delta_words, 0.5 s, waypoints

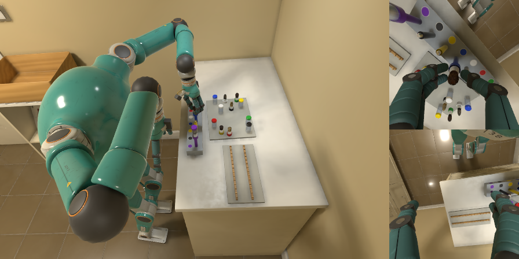R -147 592 450, 0 100 0, 10 0 100, 126, tips 0 -75 146, 12 74 147, -12 74 147. L -55 737 777, 8 100 -4, -66 8 74, 21, tips 0 20 145, 12 -18 146, -12 -19 147. Base. Camera 1670, -6 75 66, 100 7 0

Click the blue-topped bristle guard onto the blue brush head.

R right 0 L right 28 up 50 away 48 tipaway 1 ccw 1 tipleft 1 open 11t500505501i500494500m500494499 B500500500
